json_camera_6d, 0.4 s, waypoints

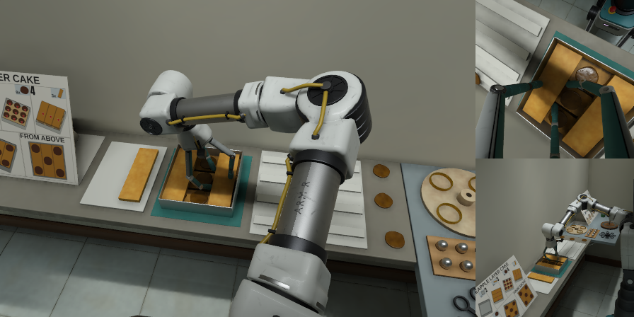R -55 49 960, 30 65 70, -94 8 33, 57, tips 0 -36 199, 29 17 199, -30 18 199. Base. Camera 1610, -2 -64 -77
{"arm": {"position": [-0.055, 0.049, 0.960], "rotation": [-0.158, 0.759, -0.632, -0.941, 0.079, 0.329], "gripper": 0.057, "thumb": [0.000, -0.036, 0.199], "index": [0.029, 0.017, 0.199], "middle": [-0.030, 0.018, 0.199]}, "base": [0.000, 0.000, 0.000]}

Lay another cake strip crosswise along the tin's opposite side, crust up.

{"arm": {"position": [-0.050, 0.050, 0.960], "rotation": [-0.157, 0.759, -0.632, -0.941, 0.080, 0.330], "gripper": 0.060, "thumb": [0.000, -0.037, 0.200], "index": [0.032, 0.018, 0.200], "middle": [-0.032, 0.018, 0.200]}, "base": [0.000, 0.000, 0.000]}
